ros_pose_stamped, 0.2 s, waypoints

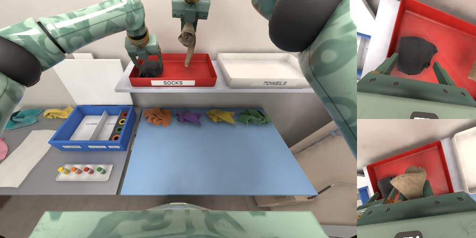R 653 -37 1332, 43 0 -90, -7 -100 -4, 25. L 636 129 1226, 43 -2 -90, 5 -100 4, 92. Base. Head 0 50. Camera 113 0 1474, 64 0 -77, 0 -100 0
right_pose: {position: {x: 0.6533, y: -0.0371, z: 1.3323}, orientation: {x: -0.975, y: 0.036, z: -0.220, w: 0.010}}
right_gripper: {position: 0.0249}
left_pose: {position: {x: 0.6363, y: 0.1289, z: 1.2264}, orientation: {x: 0.974, y: 0.031, z: 0.222, w: 0.015}}
left_gripper: {position: 0.0918}
base: {forward: 0.0000, left: 0.0000, turn_left: 0.000}
head: {pan: -0.001, tilt: 0.873}

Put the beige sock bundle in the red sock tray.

right_pose: {position: {x: 0.6530, y: -0.0370, z: 1.3325}, orientation: {x: -0.975, y: 0.036, z: -0.220, w: 0.010}}
right_gripper: {position: 0.0233}
left_pose: {position: {x: 0.6160, y: 0.1366, z: 1.2567}, orientation: {x: 0.975, y: 0.031, z: 0.221, w: 0.015}}
left_gripper: {position: 0.0838}
